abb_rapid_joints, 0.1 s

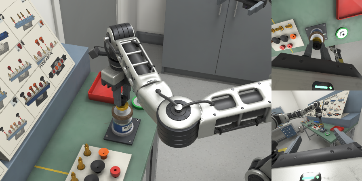R joints 9 36 14 117 -62 79 -46, 378 -181 261, 18 98 -7, 98 -18 -6, 110. L joints 77 51 -70 87 81 -99 -152, 496 302 131, 0 0 -100, -10 -100 0, 26. Torso joints 434. Base. Camera 34 909 807, 43 -63 -65, -82 -57 1
T_ROB_R: MoveAbsJ [9.5,36.2,13.7,117.3,-61.7,79.0,-45.7], vmax, fine, tool0;
T_ROB_R: g_MoveTo 110.0;
T_ROB_L: MoveAbsJ [76.7,51.0,-70.0,86.7,80.9,-99.2,-152.2], vmax, fine, tool0;
T_ROB_L: g_MoveTo 25.8;
Set_torso [433.5];
Set_base [0.0,0.0,0.0];

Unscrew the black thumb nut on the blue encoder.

T_ROB_R: MoveAbsJ [10.0,36.4,13.7,117.4,-61.6,78.9,-45.1], vmax, fine, tool0;
T_ROB_L: MoveAbsJ [77.3,51.1,-70.2,86.4,81.4,-99.2,-122.4], vmax, fine, tool0;
T_ROB_L: g_MoveTo 15.8;
Set_torso [430.1];
Set_base [-0.2,0.0,0.0];
